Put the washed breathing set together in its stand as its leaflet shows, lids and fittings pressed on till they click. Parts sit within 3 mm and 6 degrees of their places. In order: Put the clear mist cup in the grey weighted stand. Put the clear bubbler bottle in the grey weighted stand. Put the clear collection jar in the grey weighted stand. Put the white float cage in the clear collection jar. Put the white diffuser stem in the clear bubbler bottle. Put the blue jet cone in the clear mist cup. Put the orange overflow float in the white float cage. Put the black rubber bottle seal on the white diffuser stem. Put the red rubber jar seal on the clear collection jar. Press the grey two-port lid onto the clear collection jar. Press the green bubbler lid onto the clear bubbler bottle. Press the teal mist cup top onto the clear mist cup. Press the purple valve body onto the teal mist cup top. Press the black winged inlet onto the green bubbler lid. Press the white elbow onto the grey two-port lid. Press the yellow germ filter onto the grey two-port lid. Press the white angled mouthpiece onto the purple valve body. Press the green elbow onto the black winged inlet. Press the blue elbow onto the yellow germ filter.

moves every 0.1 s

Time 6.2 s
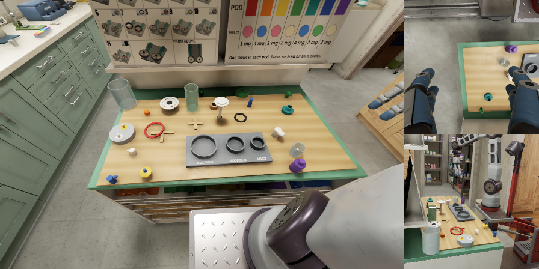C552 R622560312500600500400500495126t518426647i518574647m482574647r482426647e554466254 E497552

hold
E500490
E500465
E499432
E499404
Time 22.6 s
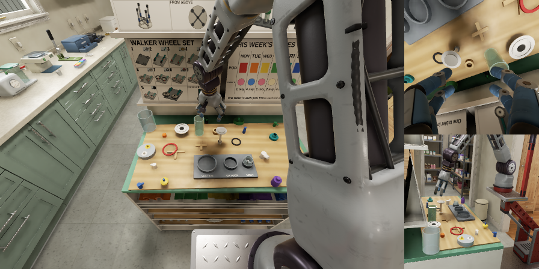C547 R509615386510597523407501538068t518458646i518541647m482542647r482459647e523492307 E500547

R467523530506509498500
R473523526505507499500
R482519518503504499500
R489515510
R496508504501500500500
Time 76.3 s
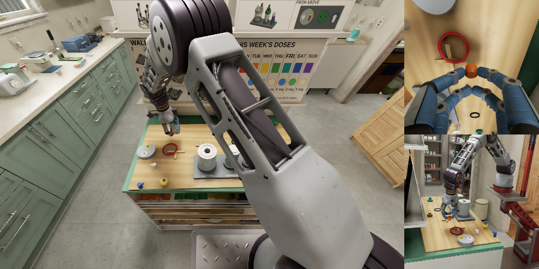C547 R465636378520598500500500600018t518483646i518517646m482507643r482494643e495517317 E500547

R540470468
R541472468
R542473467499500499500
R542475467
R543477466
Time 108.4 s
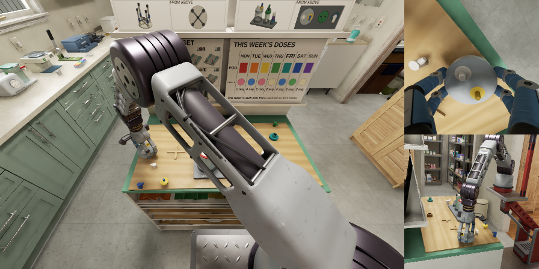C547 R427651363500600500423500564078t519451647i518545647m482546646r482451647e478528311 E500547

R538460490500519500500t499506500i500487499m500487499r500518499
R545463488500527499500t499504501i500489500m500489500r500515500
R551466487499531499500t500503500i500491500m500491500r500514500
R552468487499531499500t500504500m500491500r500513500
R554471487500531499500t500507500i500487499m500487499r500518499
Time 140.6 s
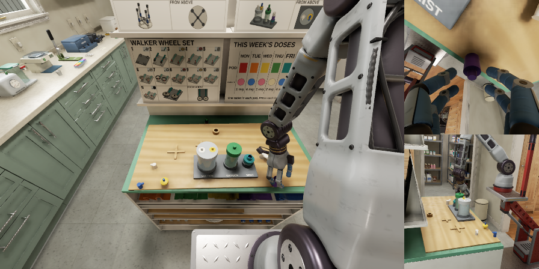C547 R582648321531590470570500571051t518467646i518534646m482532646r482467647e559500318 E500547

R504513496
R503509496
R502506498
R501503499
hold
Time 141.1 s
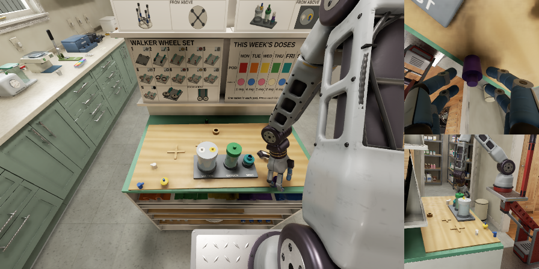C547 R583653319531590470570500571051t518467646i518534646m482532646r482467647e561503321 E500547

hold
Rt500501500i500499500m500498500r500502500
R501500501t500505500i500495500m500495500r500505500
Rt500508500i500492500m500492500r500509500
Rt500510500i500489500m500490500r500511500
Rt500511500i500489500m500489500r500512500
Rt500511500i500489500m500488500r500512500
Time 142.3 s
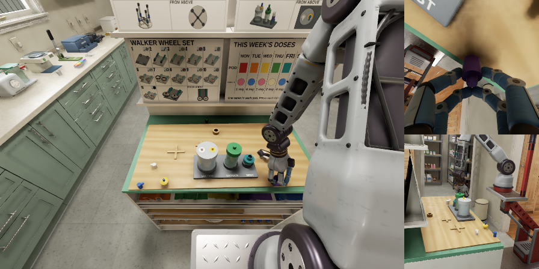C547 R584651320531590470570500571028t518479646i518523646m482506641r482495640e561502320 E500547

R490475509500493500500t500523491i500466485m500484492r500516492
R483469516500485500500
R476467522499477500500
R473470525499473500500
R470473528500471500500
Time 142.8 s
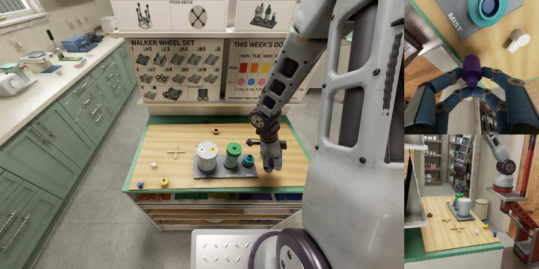C547 R574636329539590480545500589028t518479646i518522646m482506641r482496641e548491309 E500547

R468477529500470500500
R468483528500472499500
R471489526500477500500
R479498520500485500500
R486505513500493500500
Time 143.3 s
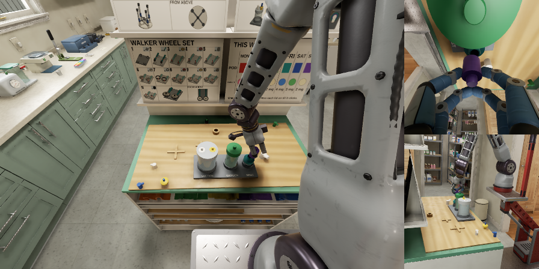C547 R558629344544590499500500600028t518479646i518522646m482506641r482496641e537487303 E500547

R493506506500497500500
R498502502
hold
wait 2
R500502500
R500504500
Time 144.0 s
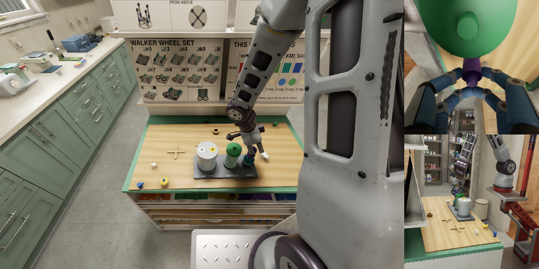C547 R557630345544590500499500600028t518479646i518522646m482506641r482496641e536488305 E500547

R500506500
R501505500500499500500
R501505500
R500505500
R500506500
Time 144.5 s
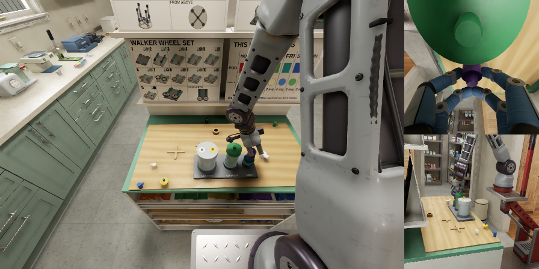C547 R557633345544590501498500600028t518479646i518522646m482506641r482496641e535490307 E500547

R500505500
R500505500
R500505500
R500505500
R500505500
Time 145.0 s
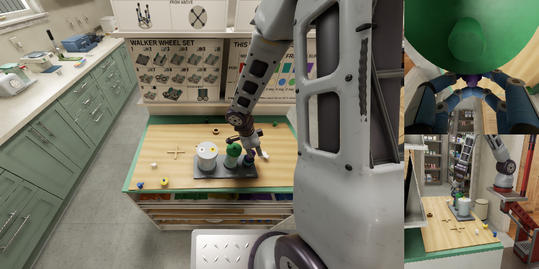C547 R557636345544590501498500600028t518479646i518522646m482506641r482496641e535492310 E500547

R500505500
R500505500
R500505500
R500506500
hold
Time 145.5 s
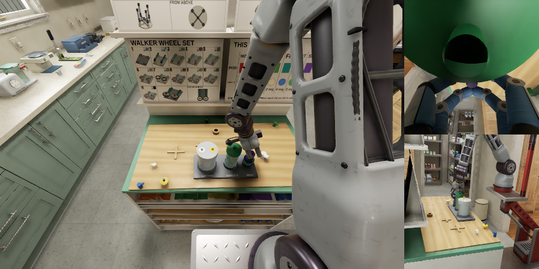C547 R557637345544590501498500600027t518479646i518522646m482506641r482496641e535493311 E500547

hold
R500500500
hold
hold
hold
hold
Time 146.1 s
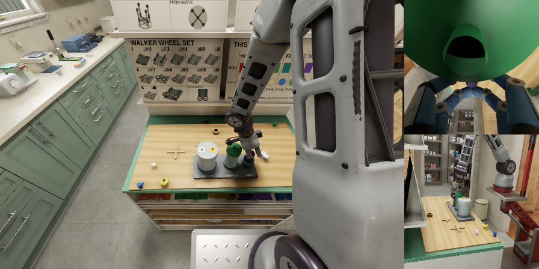C547 R557637345544590501498500600028t518479646i518522646m482506641r482496641e535493311 E500547

hold
R500500500
hold
hold
hold
R500500500
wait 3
Rt500520492i500471488m500486493r500513493
Rt500509497i500487496m500494497r500506497
Rt500499500i500500501m500500501r500500501
Ri500501500m500501500r500499500
hold
Rt500500499i500500499m500500499r500499499
Rt500498500i500501500m500502500r500498500
Rt500494500i500506500m500508502r500491502
Rt500490500i500511500m500518503r500481504
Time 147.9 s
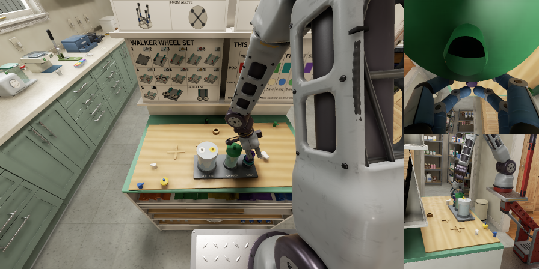C547 R557637345544590501498500600039t518473646i518528646m482512643r482489642e535493311 E500547

Rt500492500i500508500m500519503r500480504
Rt500497500i500503500m500515503r500484503
Rt500501500i500499500
Ri500498500m500504501r500495501
hold
hold
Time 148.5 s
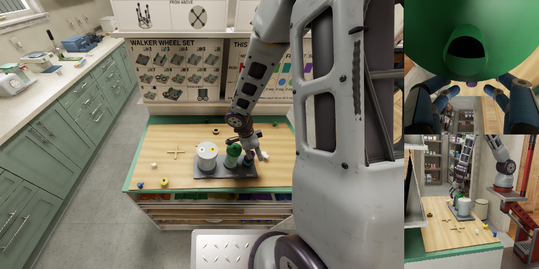C547 R557637345544590501498500600048t518468646i518532646m482530646r482469647e535493311 E500547

R500493500t500502500i500498500m500497500r500503500
R501483500t500504500i500495500m500496500r500505500
R501468500t500504500r500504500
R500456501500500499500i500496499m500496499r500504499
R500445500t500510498i500486496m500485496r500514496
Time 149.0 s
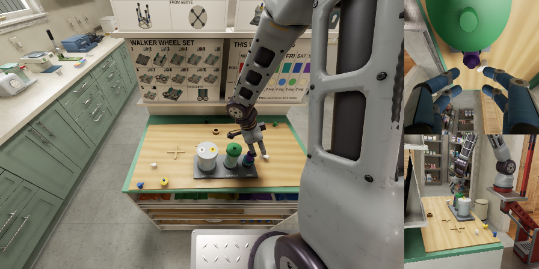C547 R557624345545590501498500600039t518472646i518527646m482527646r482473646e536485300 E500547

R500441501t500500501i500499500m500499500r500501500
R498440502500499499500t500499501m500503501r500497501
R493442504500496498500
R482446508500489496500
R470454513500482494500
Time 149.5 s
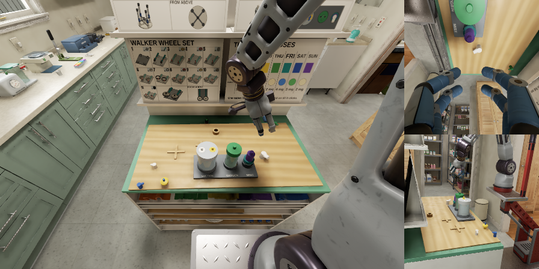C547 R553593347547588505490500599036t518474647i518526646m482526646r482474646e539473276 E500547

R458472519501478493500
R450490523502477492500
R448507526503477492500
R449517527504477493500
R452526527504476494500
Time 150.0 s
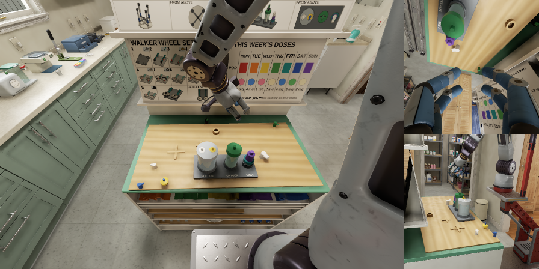C547 R531587358552581526455500589036t518474647i518526646m482526646r482474646e528475278 E500547

R455531527504476495500
R459535527505476495500
R461537528506476495500
R464540529506476496500
R469543530506476497500
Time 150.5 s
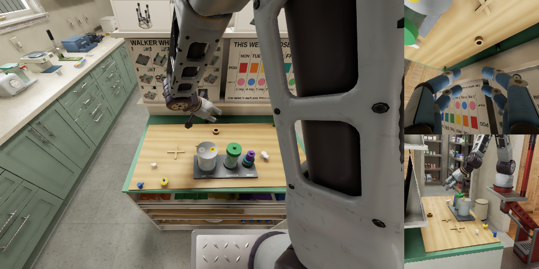C547 R506606375541571557419501558037t518474647i518526646m482526646r482474646e512486293 E500547

R475545532507477497500
R480546534506479498500
R489546538504485500500
R498544541503491500500
R507543544
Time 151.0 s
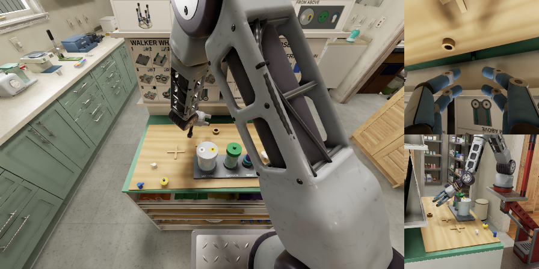C547 R496629395524564573405500531037t518474647i518526646m482526646r482474646e504505312 E500547

R512541544
R515538542
R514534537
R511526528500500501500
R508517518
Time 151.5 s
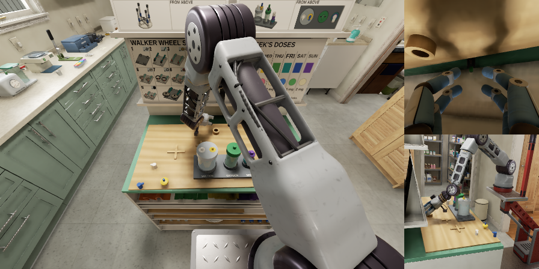C547 R501647415523563574405500530037t518474647i518526646m482526646r482474646e506524329 E500547

R504508509
hold
R501500501
hold
hold
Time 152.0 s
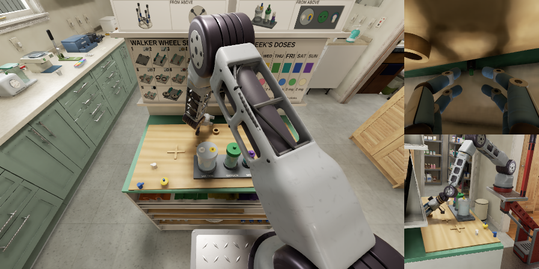C547 R503650418523564574405500530037t518474647i518526646m482526646r482474646e507527330 E500547

hold
R502503503
R503505508
R505509513
R505510516
R505510515
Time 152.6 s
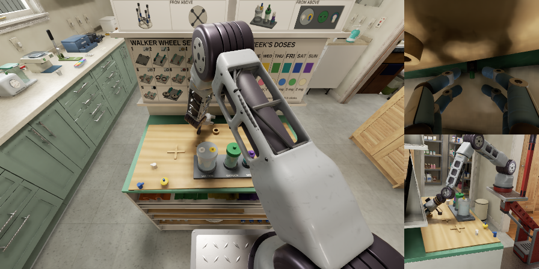C547 R504652422523564574405500530037t518474647i518526646m482526646r482474646e509531333 E500547

R504509510
R503506507
R501505506
hold
hold
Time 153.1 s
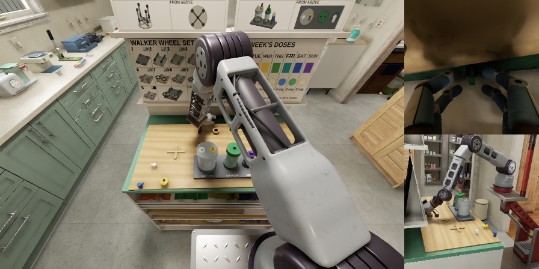C547 R506656427523564574405500530037t518474647i518526646m482526646r482474646e510535336 E500547

hold
R500500500
Rt500502499i500499500m500499500r500501500
R500499500t500506499i500495500m500495500r500505500
Rt500509500i500492500m500492500r500508500
R499499501500501500500t500511500i500490500m500490500r500510500
Rt500504500i500495500m500495500r500505500
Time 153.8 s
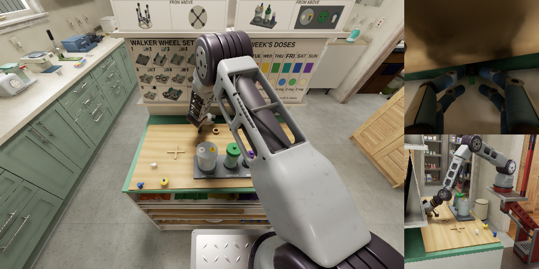C547 R506656427523564574405500530024t518481646i518521646m482521646r482479646e509535336 E500547

R500500500t500504499i500493498m500493498r500507498
Rt500509496i500485494m500487495r500513495
Rt500515493i500477490m500480491r500521491
Ri500479491r500516492
R500499499t500516494i500478491m500488495r500512495
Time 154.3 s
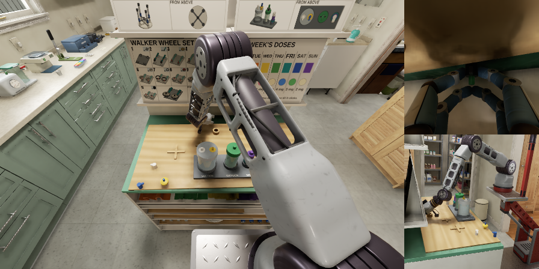C547 R506656427523564574405500531016t518485646i518516645m482506642r482494642e509535335 E500547

R498495495t500511497i500485495m500495499r500504499
R497489488t500506498i500491497m500501501r500499501
R496481478i500490497
R498476468499503500500
R502471461500510500500t500507498i500489497m500498500r500502500
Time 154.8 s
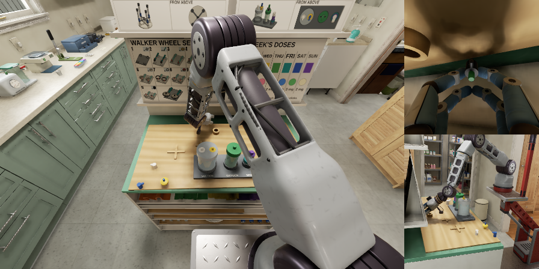C547 R505648418524564573405499532015t518485646i518516646m482507643r482493643e508526330 E500547

R508470457500517499500t500509497i500487496m500496499r500504499
R512470455500523499500t500511496i500485494m500493497r500506497
R515471454499526499500t500512495i500483493m500492496r500508496
R517472454499528499500t500513494i500480492m500490495r500510495
R518473455499528499500t500515494i500478491m500488495r500512495
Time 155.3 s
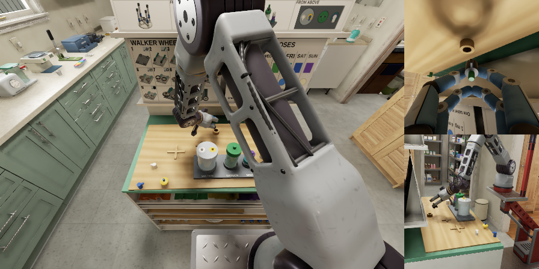C547 R512633394551564558425500566014t518486646i518515646m482506643r482494643e503511317 E500547

R519474455500528499500t500515493i500478490m500488494r500512494
R520474455500528499500i500478490m500488494r500512494
R520475455499529500500
R521476455499529500500
R522477454499528499500
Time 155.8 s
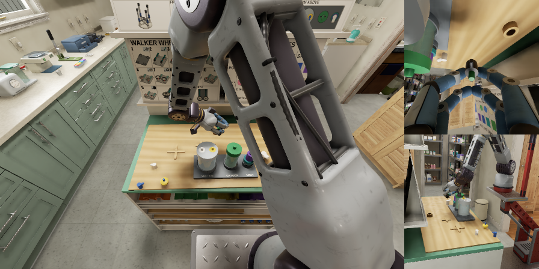C547 R523619369572564526466500594013t518486646i518515646m482506643r482494643e506500308 E500547

R523479455499527499500
R522483458499521500500
R520487462499514500500
R515493471499508499500
R510500481
